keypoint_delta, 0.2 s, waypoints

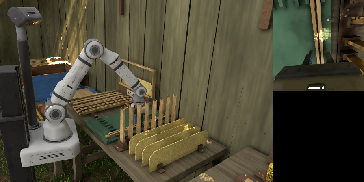R 35 701 1319, 0 100 0, 59 0 -81, 37. Base. Camera 748, 1 34 94, 100 -3 0

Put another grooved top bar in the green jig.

R484472531
